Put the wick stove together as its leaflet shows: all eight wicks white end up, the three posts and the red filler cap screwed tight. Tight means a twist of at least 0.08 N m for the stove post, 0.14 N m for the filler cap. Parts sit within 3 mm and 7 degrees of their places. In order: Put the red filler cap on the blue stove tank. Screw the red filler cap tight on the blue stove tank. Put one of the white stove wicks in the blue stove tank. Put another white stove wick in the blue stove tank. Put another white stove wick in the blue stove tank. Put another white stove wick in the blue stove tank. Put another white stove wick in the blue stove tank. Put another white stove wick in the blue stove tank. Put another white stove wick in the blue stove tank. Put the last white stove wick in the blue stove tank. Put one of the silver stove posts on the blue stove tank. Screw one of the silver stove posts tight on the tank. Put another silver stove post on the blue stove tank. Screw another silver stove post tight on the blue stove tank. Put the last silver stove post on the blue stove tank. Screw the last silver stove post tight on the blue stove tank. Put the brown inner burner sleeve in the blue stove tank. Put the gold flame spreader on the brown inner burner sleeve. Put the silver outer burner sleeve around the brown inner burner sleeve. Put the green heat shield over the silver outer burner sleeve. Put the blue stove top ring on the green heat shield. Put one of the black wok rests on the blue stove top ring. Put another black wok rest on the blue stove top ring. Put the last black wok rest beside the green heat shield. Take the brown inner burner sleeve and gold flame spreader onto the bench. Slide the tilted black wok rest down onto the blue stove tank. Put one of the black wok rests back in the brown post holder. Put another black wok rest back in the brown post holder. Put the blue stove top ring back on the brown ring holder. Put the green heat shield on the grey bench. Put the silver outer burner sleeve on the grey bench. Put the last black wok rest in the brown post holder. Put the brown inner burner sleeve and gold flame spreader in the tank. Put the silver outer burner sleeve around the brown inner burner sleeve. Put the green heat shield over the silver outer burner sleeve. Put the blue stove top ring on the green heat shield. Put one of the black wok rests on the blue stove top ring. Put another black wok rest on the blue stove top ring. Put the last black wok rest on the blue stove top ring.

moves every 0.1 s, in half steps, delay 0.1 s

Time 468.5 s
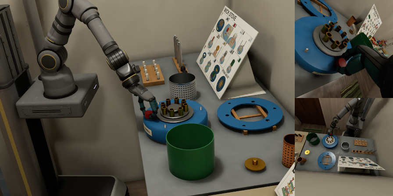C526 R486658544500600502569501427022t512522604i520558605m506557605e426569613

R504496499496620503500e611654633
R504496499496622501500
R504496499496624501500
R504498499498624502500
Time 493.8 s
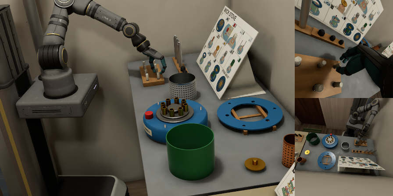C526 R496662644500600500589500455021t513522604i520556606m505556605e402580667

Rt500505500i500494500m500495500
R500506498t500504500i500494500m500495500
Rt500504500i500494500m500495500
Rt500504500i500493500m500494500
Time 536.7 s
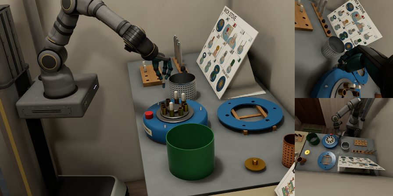C526 R502638575500600501585500553003t513531604i521545605m505548606e426570612

R500486374498518498500
R495490381498516498500
R492496396500514500500
R491502414500512500500
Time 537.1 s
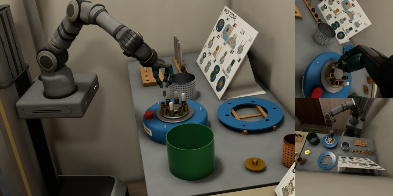C526 R502636553500600500590500544003t513531604i521545605m505548606e432576601

R494508440500510500500
R497512462
R498512480t499509497i499498499
Rt499507497i499499499m500494497
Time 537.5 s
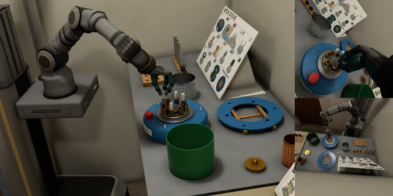C526 R501637543500600501592500539003t513531604i521545605m505548606e434582594

R501502496500502498500
R500500500t499507498
R500500500
hold
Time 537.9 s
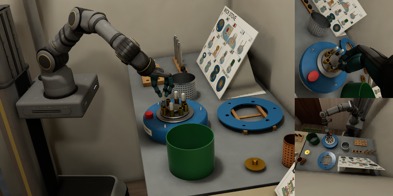C526 R501638542500600500592499539004t513530604i520545605m506548606e434582593

hold
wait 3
R500500502
hold
hold
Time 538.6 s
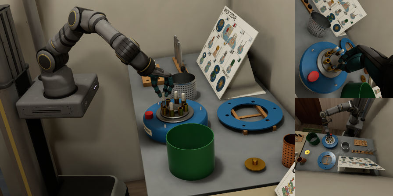C526 R501638542500600500592499539004t513530605i520545605m506548606e434582593

hold
R500504500
R502510500
R502514500e509508502
R502516500
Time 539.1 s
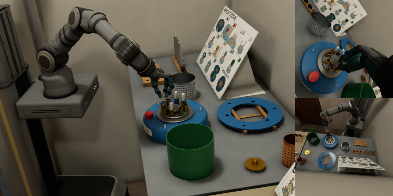C526 R501639542500600500592499538004t513530605i520545605m506548606e434582593

R500514500
R500510500
R500506500
hold
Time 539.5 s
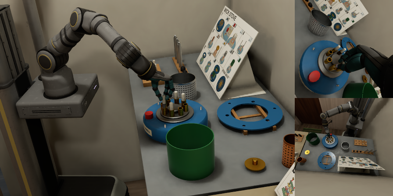C526 R501642542501600500592499539004t513530605i520545605m506548606e435583594

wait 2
R500506500
R500512500
R500518500
R500518500t499506498i500499500m499496498
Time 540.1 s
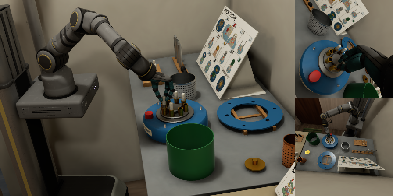C526 R501643542500600500592499538004t513530605i520545605m506548606e435583593

R500516500t500502499m500498499
R500514500t500499500i500501500m500501500
Rt500498500
Rt500498500i500503500m500502500
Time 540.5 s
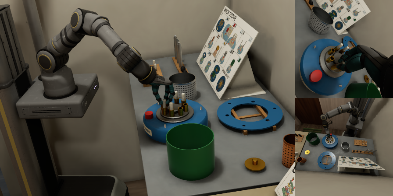C526 R501646542501600500592499539005t513529605i520546605m505549606e435584593

Rt500498500i500503500m500503500
Rt500495500i500507500m500506500
hold
Ri500505501
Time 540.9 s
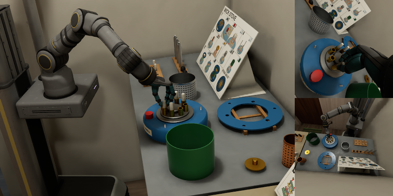C526 R501646542500600500592499539011t513527605i520549605m506552606e436584593

Rt500499500
hold
Ri500501500
R500496500
R500482500
R500464502t500498500i500502500m500501500
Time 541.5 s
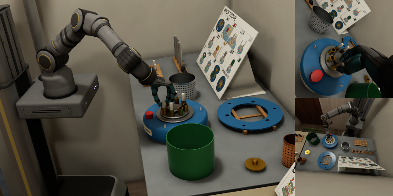C526 R501646542500600500592499539019t513523605i520555606m506556606e435584593

R500456512500502500500
R501458526500504500500
R504472552500508500500
R506486574500510502500
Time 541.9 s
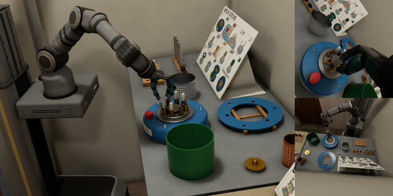C526 R501640544501600500593499537022t513522605i520557606m506557606e434581595

R507498598500514502500
R506504615500518500500e463446581
R506510635500522500500
R505514650500524500500
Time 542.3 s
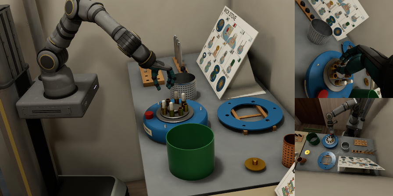C526 R502639560500600500595500530022t513522605i520557606m506557606e429572607

R500516659500526502500
R497516662500526502500
R495516664500526502500
R495516664500524500500
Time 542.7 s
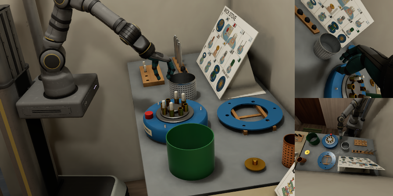C526 R502641587500600500599500514022t513522605i520557606m506557606e416564619

R491516665500524500500
R489516663500524500500e462492544
R487516665502526500500e472500565
R485516666502526500500e475510592
